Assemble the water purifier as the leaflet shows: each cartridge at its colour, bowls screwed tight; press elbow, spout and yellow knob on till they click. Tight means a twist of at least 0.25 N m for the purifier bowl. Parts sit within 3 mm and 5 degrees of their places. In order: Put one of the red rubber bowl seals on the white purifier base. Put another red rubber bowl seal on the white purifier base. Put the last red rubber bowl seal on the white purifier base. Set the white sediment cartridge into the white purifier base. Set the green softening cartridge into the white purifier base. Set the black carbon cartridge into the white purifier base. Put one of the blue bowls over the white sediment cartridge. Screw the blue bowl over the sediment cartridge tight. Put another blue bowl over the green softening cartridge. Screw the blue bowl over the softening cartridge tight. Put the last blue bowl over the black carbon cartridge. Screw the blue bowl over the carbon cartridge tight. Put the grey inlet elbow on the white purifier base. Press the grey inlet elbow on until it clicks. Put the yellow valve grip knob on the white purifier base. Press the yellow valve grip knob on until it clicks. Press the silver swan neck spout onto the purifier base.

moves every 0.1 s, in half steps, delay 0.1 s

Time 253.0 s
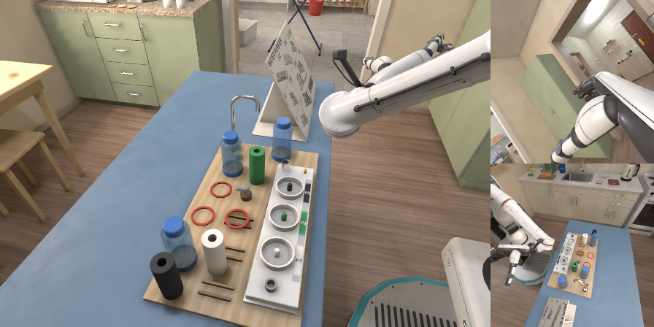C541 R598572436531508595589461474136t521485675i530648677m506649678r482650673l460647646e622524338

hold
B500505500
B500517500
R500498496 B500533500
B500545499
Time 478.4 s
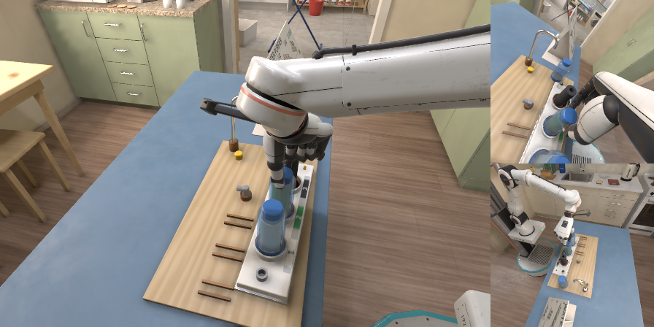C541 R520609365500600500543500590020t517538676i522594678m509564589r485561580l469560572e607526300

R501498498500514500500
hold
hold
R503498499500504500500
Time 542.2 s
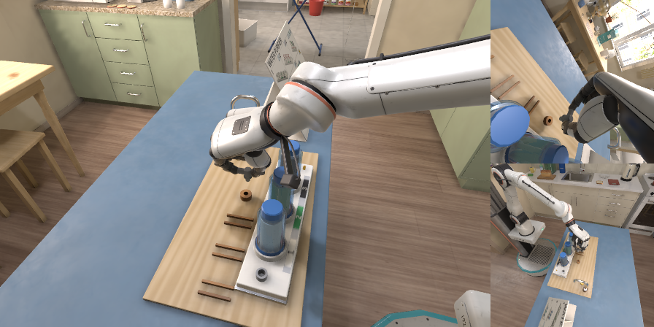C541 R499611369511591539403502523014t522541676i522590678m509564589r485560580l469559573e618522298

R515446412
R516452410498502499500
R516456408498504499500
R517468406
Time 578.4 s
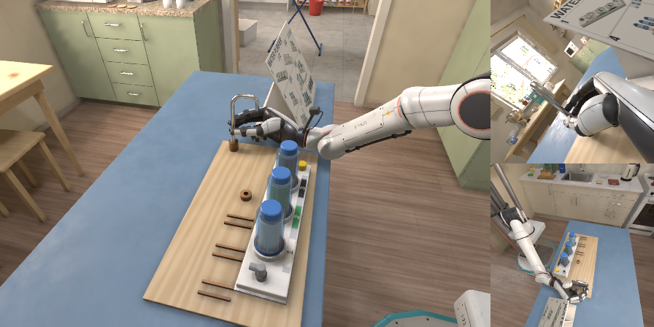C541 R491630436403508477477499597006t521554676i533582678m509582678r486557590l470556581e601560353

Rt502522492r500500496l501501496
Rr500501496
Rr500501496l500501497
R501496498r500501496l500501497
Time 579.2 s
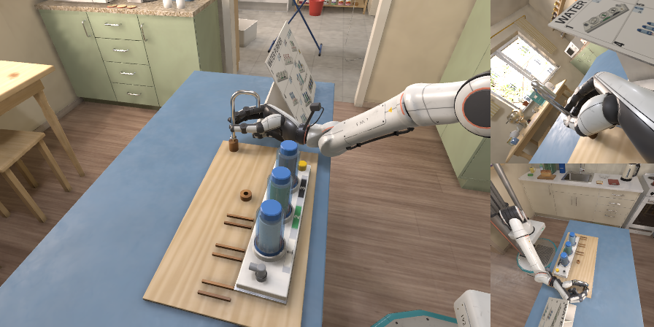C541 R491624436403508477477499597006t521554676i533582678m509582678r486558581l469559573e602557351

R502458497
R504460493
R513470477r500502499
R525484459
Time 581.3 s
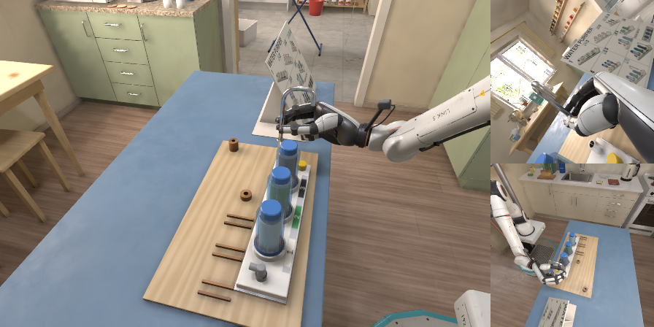C541 R525614415403511480480500598006t521554676i533582678m509582678r486561580l469559572e621533333

R502498488
R502500488501500498500
R502500488t502521493m499488495
R504498489
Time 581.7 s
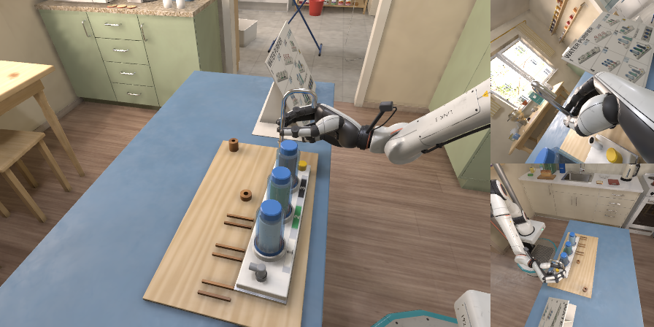C541 R526614413403512481480500598006t521554676i533582678m508582678r486561580l469559572e621532332

R504498489
R504498489
R502500488503500499500
R502500488
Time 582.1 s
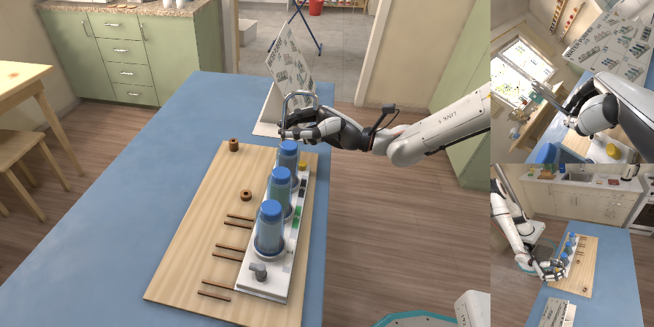C541 R526614411403512481481499598006t521554677i533582678m508581678r486561580l469559572e622531330

R504500489
R504500489
R502502492
R500506496
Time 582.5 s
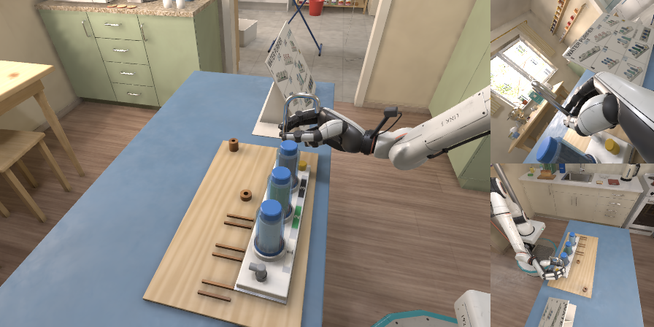C541 R527615409403512481481499598006t521554677i533582678m508581678r486561580l469559572e622531330

R501508498
R501508498
R501504498
R501502498
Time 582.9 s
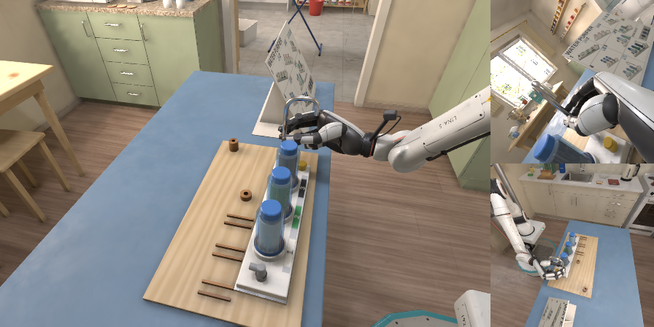C541 R527617409403512481481499598006t521554677i533582678m508581678r486561580l469559572e621532331

R501502498
R501504498
R501504498
R501506498
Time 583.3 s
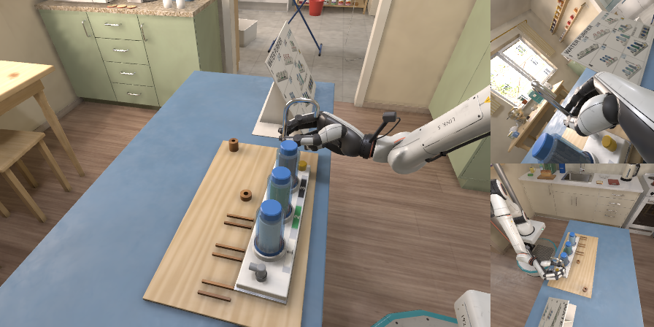C541 R527618409403512481480499598006t521554677i533582678m508581678r486561580l469559572e621532332

R501508498
R501508498
R501508498
R501510498
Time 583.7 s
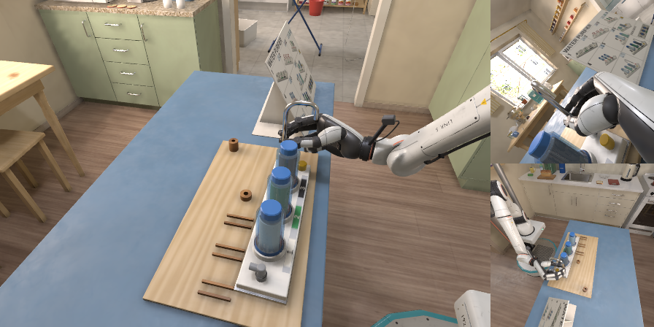C541 R527620409403512481480499598006t521554677i533582678m508581678r486561580l469559572e620533333

R500510500
R500508500
R501508498t501521492
R501510498
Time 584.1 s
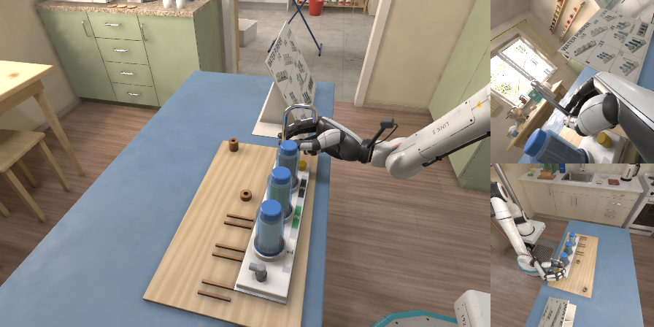C541 R527622409403512481480499598006t521554677i533582678m508581678r486561580l469559572e620534335

R501510498
R501508498
R501508498
R501498498
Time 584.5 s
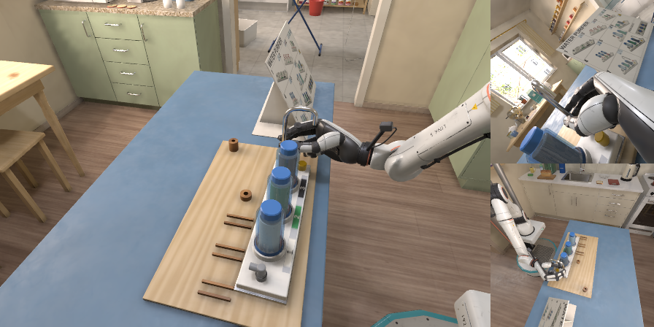C541 R527624409403512481481498598006t521554676i533582678m508581678r486561580l469559572e619536336

hold
R499498497
hold
hold
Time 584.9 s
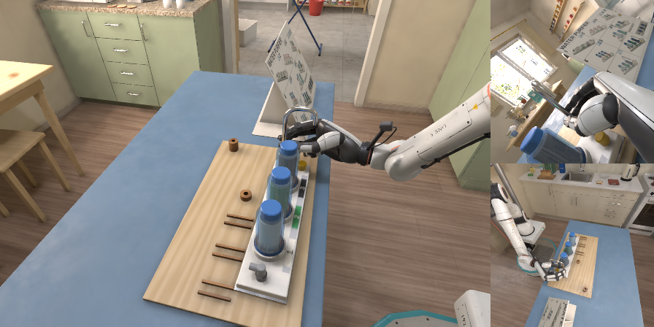C541 R527624409403512481480499598006t521554676i533582678m508581678r486561580l469559572e619535336

R501498498
R501500498t502528490i498486495m500485493
R501504498t502529488i498485494m500484492
R501508498t502530488
R501512498
R501516498
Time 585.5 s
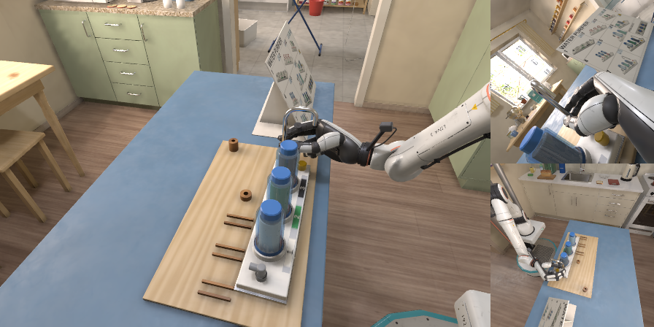C541 R527624409403512481481498598006t522554677i534582678m510581678r486561580l469559572e619536337

R499518497
R500522496
R500500500500500500500t502532486m498486493
R498498499499500497500
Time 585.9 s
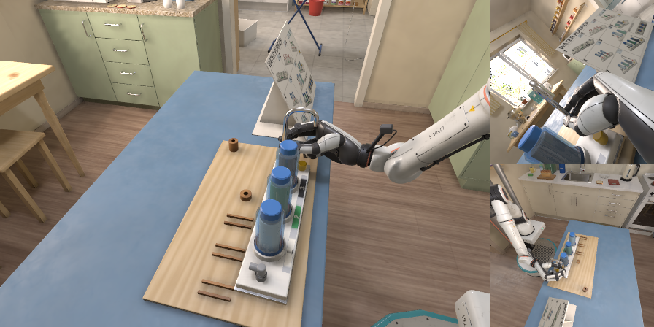C541 R527625409402511481481498598006t523554677i534581677m510581677r486561580l469559572e619536337

hold
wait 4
R500500500
R500498500
R500496500
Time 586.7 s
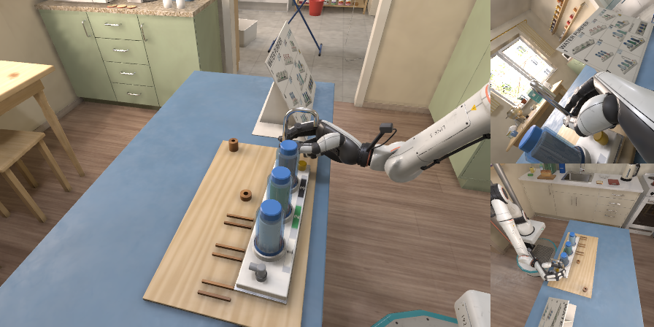C541 R527624409403512481480498598006t522554676i534581677m509581677r486561580l469559572e619536336

R500494500
R500492500
R500492500500500500500
R500494500
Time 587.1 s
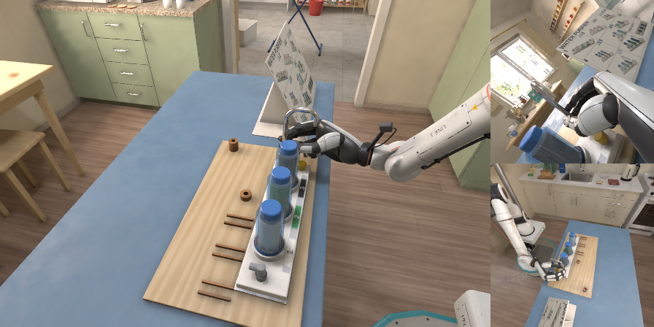C541 R527624409403512481480499598006t522554676i533581677m509581677r486561580l469559572e619535336

hold
hold
R501498498
Rt505532487m499485493
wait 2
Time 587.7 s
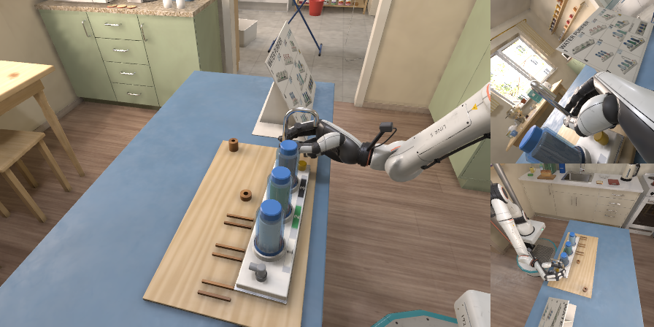C541 R527624409403512481480498598006t522554676i533581678m509581678r486561580l469559572e619535336

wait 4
R501498498t503526490i498489496m499488494
Rt501510497i499496499m500495498
Rt500499500i500501500m500501500
Rt500499500i500501500m500501500r501500500l499500500
Rt500499500i500502500m500502500
Rt500499500i500502500m500502500
Rt500495500i500505500m500505500r500499501l501499501
Rt500488499i500509500m500508500r499499502l501500502
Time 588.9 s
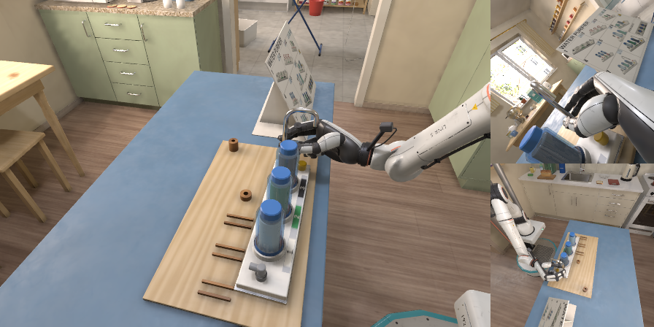C541 R527624409403512481480498598012t522551677i533584678m509584678r487561580l468559572e619535336

Rt500490500i500507500r499497509l502498507
Rt500495500i500503500m500504500r499499507l501498505
Rr500499504l501497505
Rr500500503l501498504
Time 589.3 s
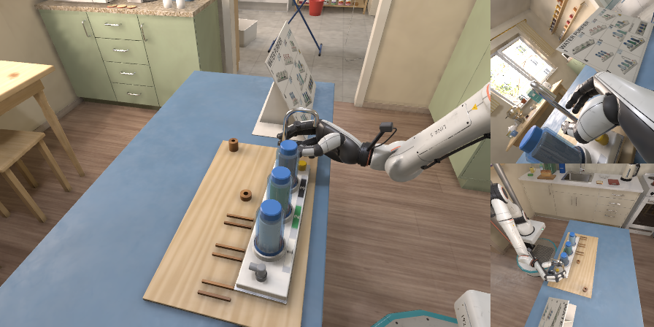C541 R527624409403512481480498598030t521541677i533592678m509592678r486559588l469556579e619535336

hold
Rr500500503l501500503
Rr500500503
R503498499l500501502
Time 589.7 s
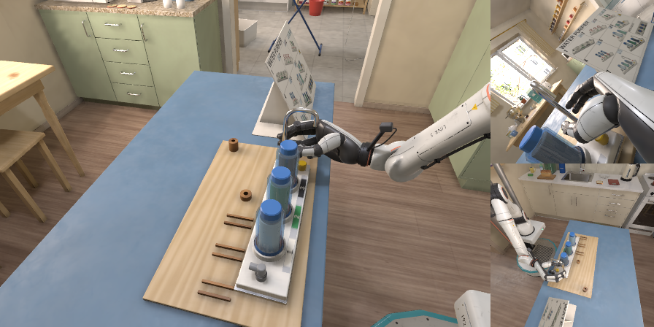C541 R527624409403512481480498598030t522541677i533592678m509592678r486558591l470555583e619535336

R515496502r500499502
R529494505
R552490514
R570484522
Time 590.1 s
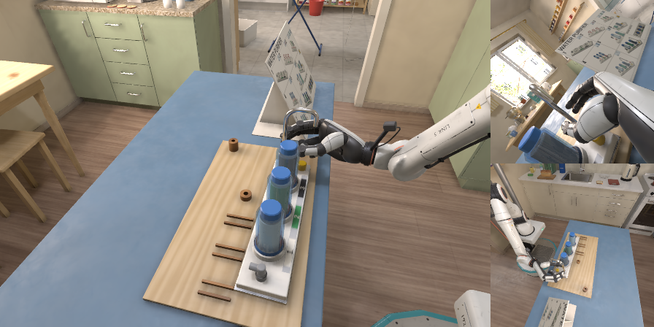C541 R531624410403512481481498598030t522541677i533592678m509592678r486557594l470556584e622535336

R575468534
R568452543
R562446540
R560450532
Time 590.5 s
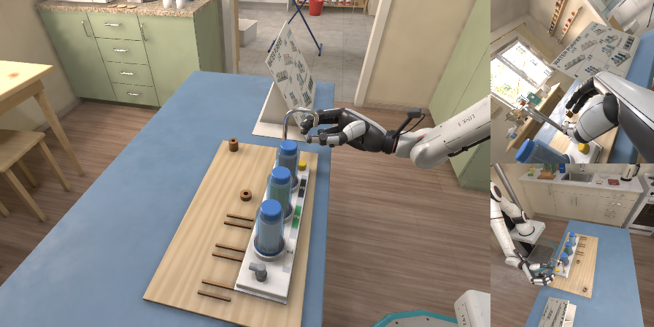C541 R547616418403512481481499598030t522541677i533592678m509592678r486557594l470556584e631532334

R547458522
R534466513
R519476506
R511484501
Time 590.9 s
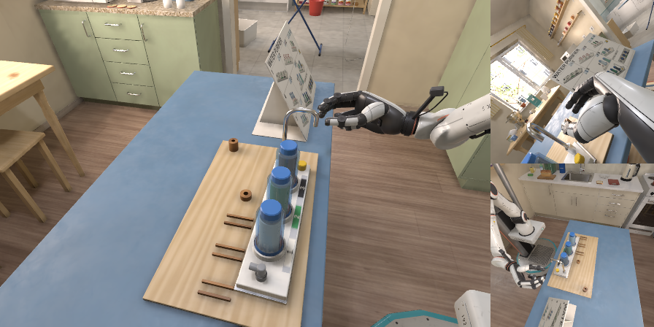C541 R557608422403512481481499598030t522541677i533592678m509592678r486557594l470556584e635530331

R503492499
hold
hold
R499498497
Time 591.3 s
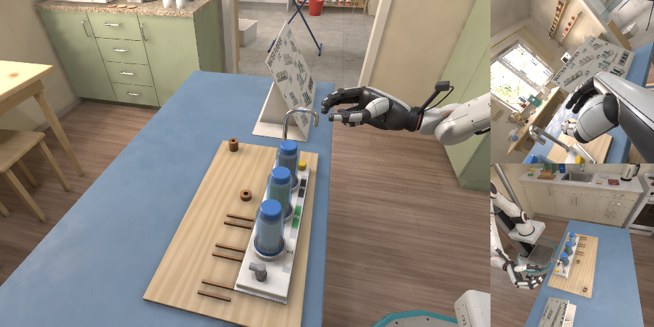C541 R558606422403512481481499598030t522541677i533592678m509592678r486557594l470556584e635530331

hold
hold
hold
hold
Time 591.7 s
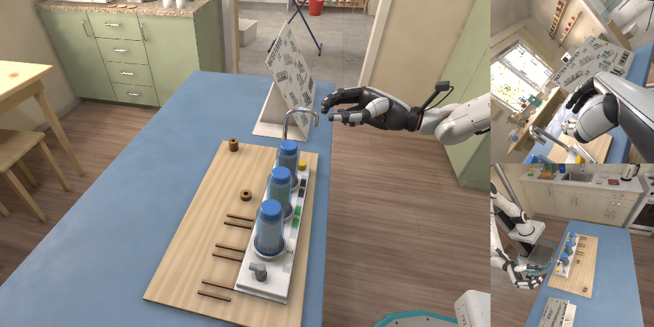C541 R557606422403512481480499598030t522541677i533592678m509592678r486557594l470556584e635530330

hold
hold
hold
hold
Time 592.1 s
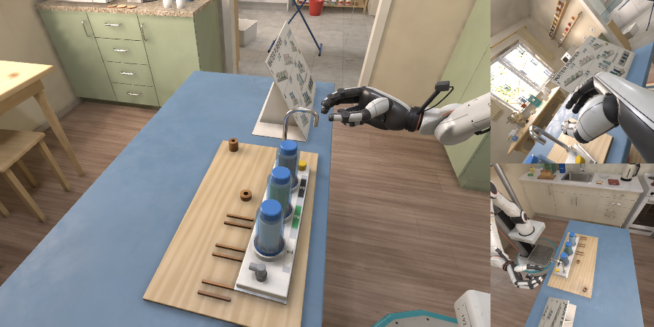C541 R557606422403512481480498598030t522541677i533592678m509592678r486557594l470556584e635530331

done
